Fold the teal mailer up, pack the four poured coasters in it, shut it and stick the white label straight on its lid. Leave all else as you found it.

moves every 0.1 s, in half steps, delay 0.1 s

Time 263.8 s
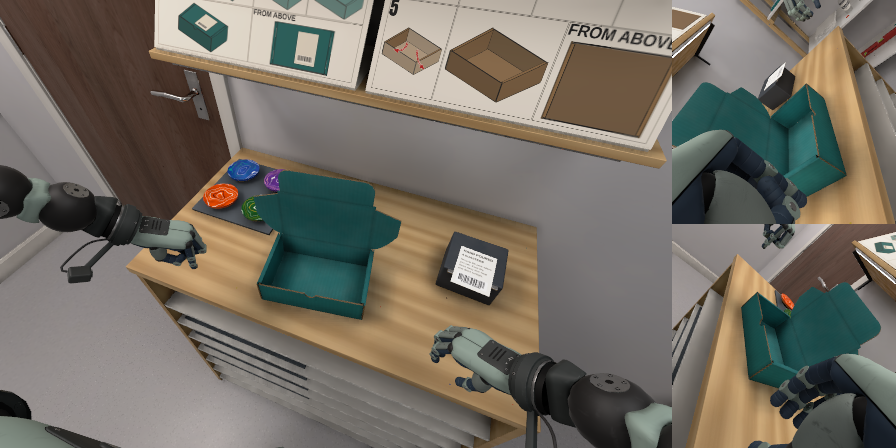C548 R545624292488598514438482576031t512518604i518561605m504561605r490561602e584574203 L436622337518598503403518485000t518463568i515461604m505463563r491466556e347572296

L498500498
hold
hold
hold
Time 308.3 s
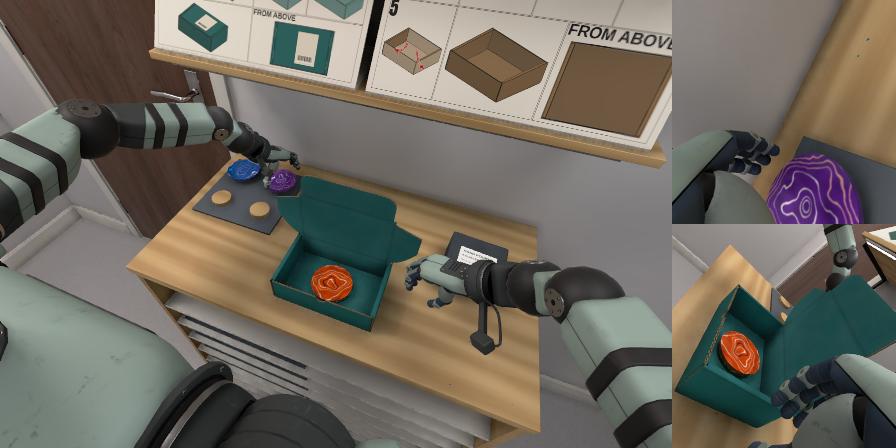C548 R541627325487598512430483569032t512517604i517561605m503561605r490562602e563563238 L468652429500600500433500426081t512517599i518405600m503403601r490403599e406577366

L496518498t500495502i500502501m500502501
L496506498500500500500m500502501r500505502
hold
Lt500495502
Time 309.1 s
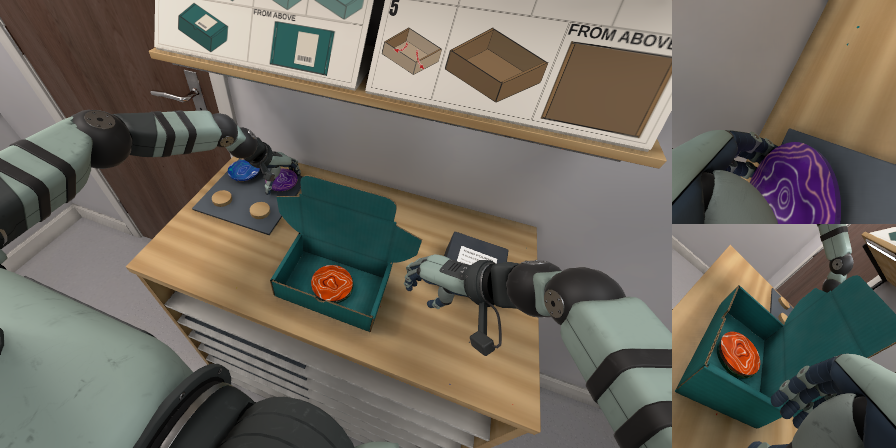C548 R541627325487598512430483569032t512517604i517561605m503561605r490562602e563563239 L468655429500600500433500426081t512514601i517406601m503405602r490409602e406577366

Li500502501r500501500
L498494496i500501501
hold
Lm500501500
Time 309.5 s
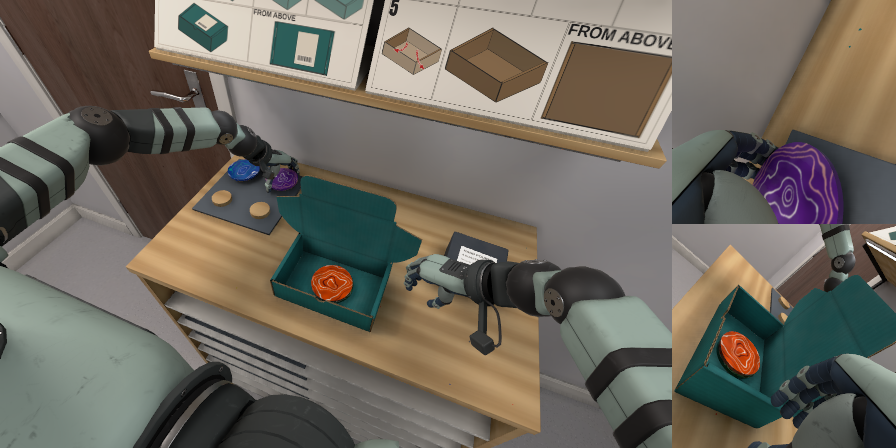C548 R541627325487598512430483569032t512517604i517561605m503561605r490562602e563563238 L468653429500600500433500426081t512511601i517408602m503406603r490410602e406577366

Lt500499500i500501500
Lt500502501i500501501m500502502r500503500
Lt500500502i500502502m500503503r500505500
Lm500504502r500505500
Lt501499500m500506501r500505500
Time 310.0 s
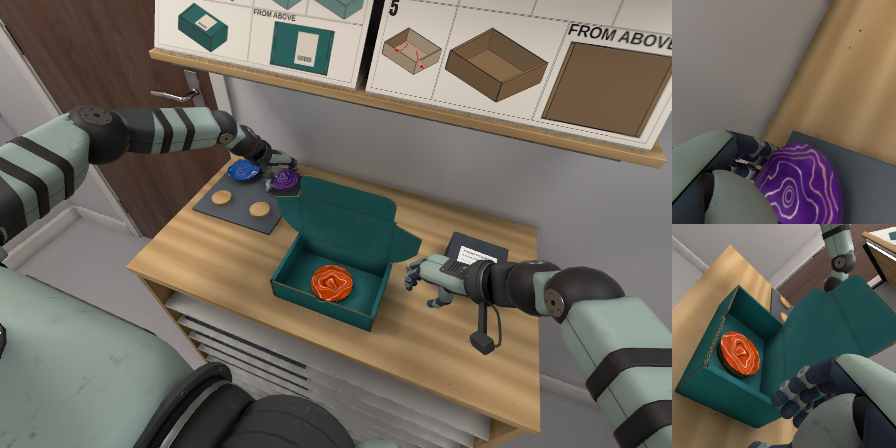C548 R541627325487598512430483569032t512517604i517561605m503561605r490562602e563563238 L468653429500600500433500426081t512514602i517408603m503409605r490415602e406577366

Li500501500m500506500r500505500
Lm500505500r500501500
L496496498m500505500r500499500
L496488498m500505500
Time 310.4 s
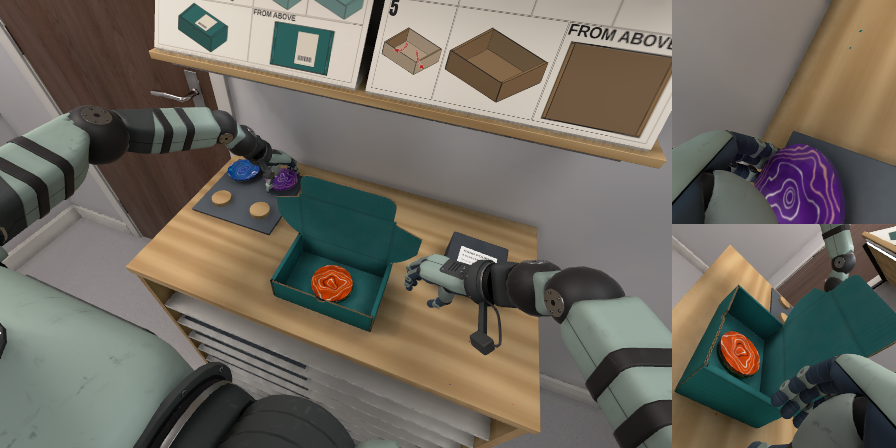C548 R541627325487598512430483569032t512517604i517561605m503561605r490562602e563563238 L468653429500600500433500426081t513513602i517409603m503415605r490417602e406577366

L496466496508500496500m500501500r500501500e476490507
L498448496516500493500t499495502i500502501
L494440496526500491500t499494502i500503501
L496442494531500486500m500502500
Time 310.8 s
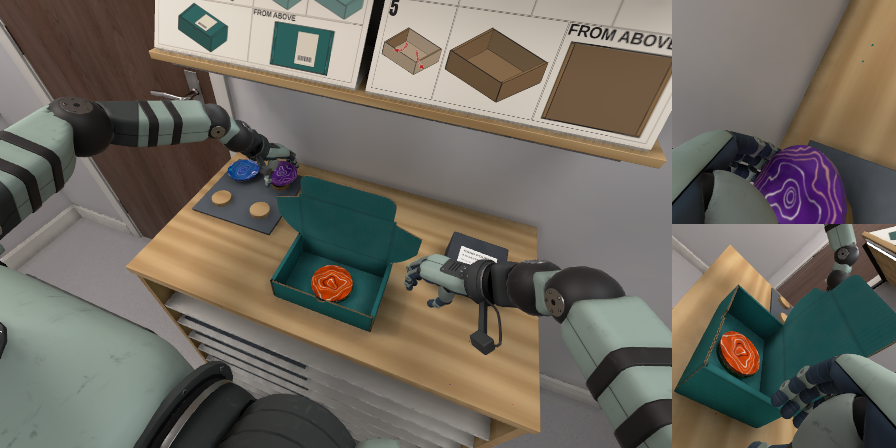C548 R541627325487598512430483569032t512517604i517561605m503561605r490562602e563563238 L468644429504599511433511427081t513512602i517410603m503415605r490417602e397572367

L496446494533500486500r500502500
L496452494531500486500m500504501
L496470496520500491500
hold
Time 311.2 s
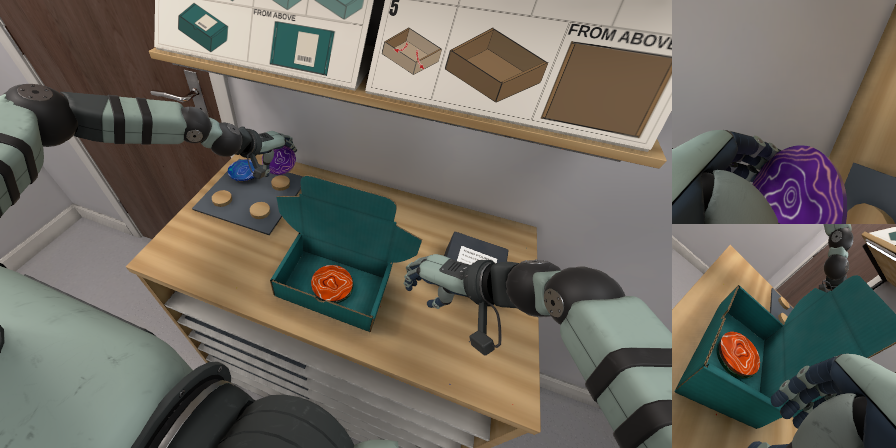C548 R541627325487598512430483569032t512517604i517561605m503561605r490562602e563563238 L468635429512594531435532431081t513512603i517411604m503415605r490417602e387569367

L500498498
hold
hold
hold
hold
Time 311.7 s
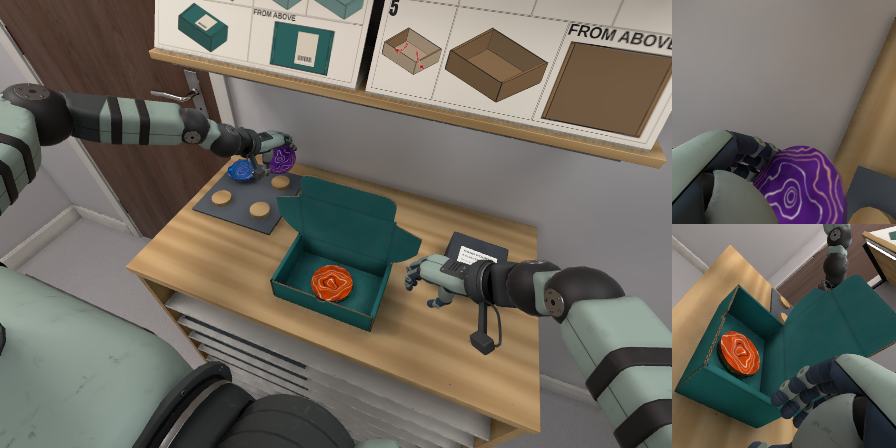C548 R541627325487598512430483569032t512517604i517561605m503561605r490562602e563563238 L468635429513594532435532431081t513512602i517411604m503416606r490417602e387569367

L496496496
hold
hold
hold
L486496465496514504500e476494497
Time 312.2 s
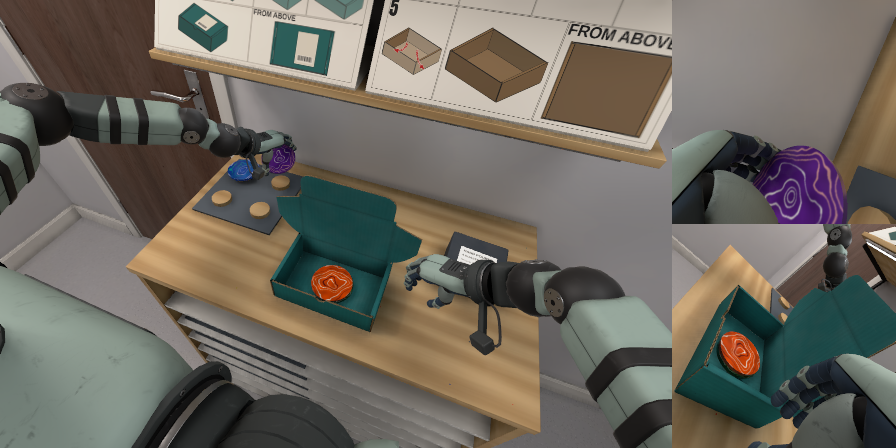C548 R541627325487598512430483569032t512517604i517561605m503561605r490562602e563563238 L468634429513594531435532431081t513512602i517411604m503416606r490417602e387569367

L476492429492528508500e450484492
L472488413491534510500e445480491
L472490413489536511500
L472492415489536511500
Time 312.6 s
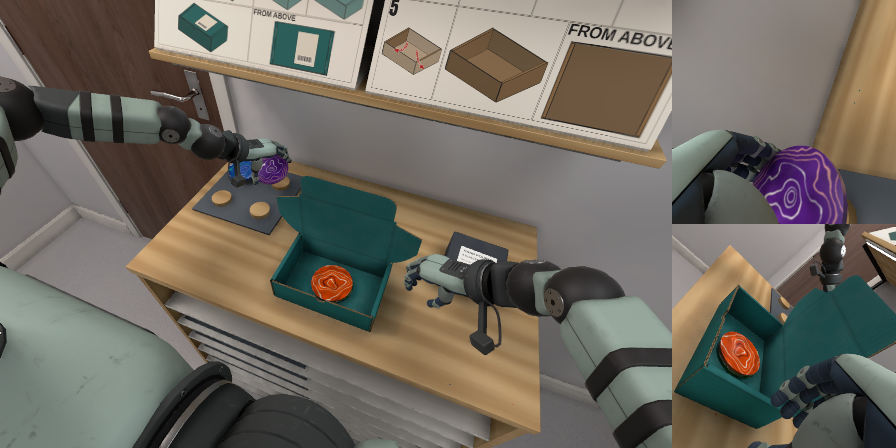C548 R540627325487598512430483569032t512517604i517561605m503561605r490562602e563563238 L463633412512597523419523446081t513512602i517411604m503416606r489417602e376564365

L474492413489534511500
L474492413489534511500
L474490413489534511500
L472492413489534511500
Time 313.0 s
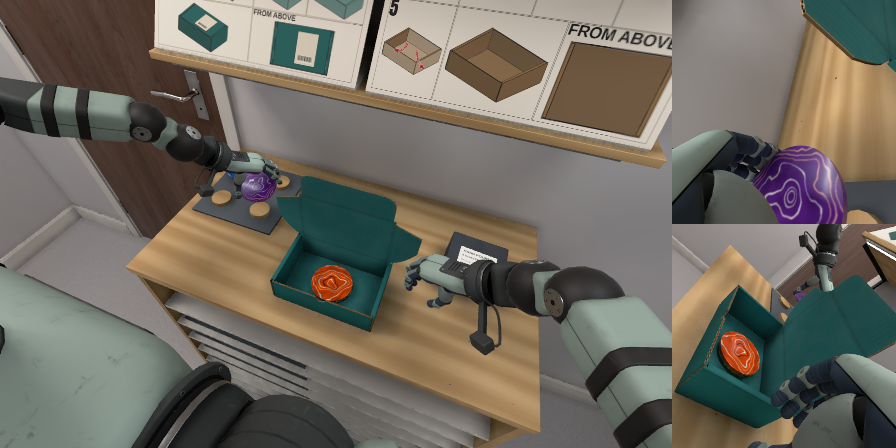C548 R541627325487598512430483569032t512517604i517561605m503561605r490562602e563563239 L458632394509599513406513467081t513512602i517411604m503416606r489417602e368560362

L474490413491536510500e477492489
L482492411491536510500e486492493
L495492408488534509500
L522492411490528508500
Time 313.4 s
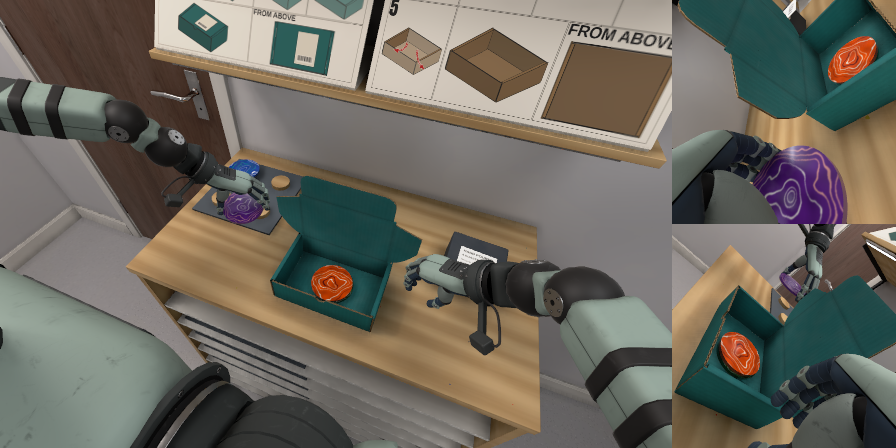C548 R540627325487598512430483569032t512517604i517561605m503561605r490562602e563562239 L454630375504600504400504492081t513512602i517411604m503416606r489417602e364557360

L548494416492524508500
L573494430494516504500
L589496446
L596498457t501496501m501502500r500502501e599502517
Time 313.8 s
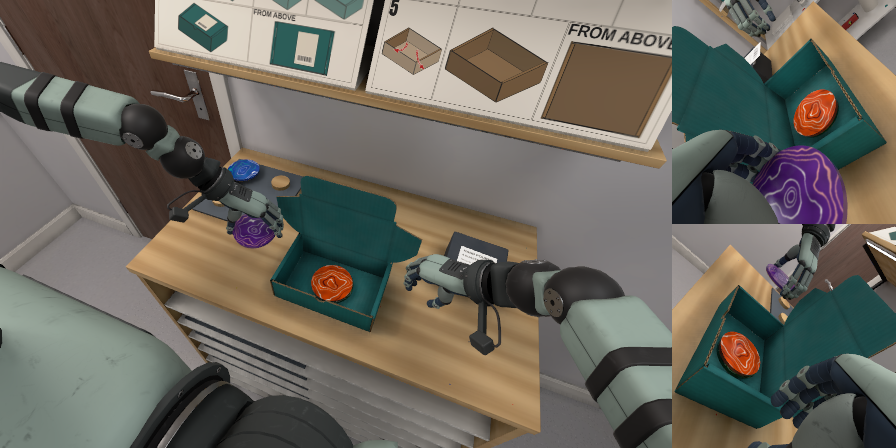C548 R541627325487599512430483569032t512517604i517561605m503561605r490562602e563562239 L468629360500600500400500504081t513512602i517411604m503416606r489417602e380553364

L596498459500500500500
L596498461
L596498461
L592506463t498497501m500504500
